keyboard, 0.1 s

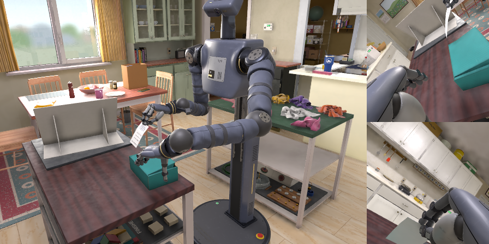R -187 427 1166, -65 65 -41, -54 -76 -35, 0, tips 14 38 124, 22 49 125, 6 50 125, -10 43 56, -22 42 51. L -117 487 839, -19 97 17, 72 26 -65, 96, tips 15 11 123, 21 -104 125, 4 -104 126, -12 -105 122, -27 -100 105. Base. Camera 1468, -1 34 94, 100 2 0

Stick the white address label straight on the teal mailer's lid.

R> d1 f1 s2 L> thumb 0 -1 1 index 0 1 1 little 0 2 2
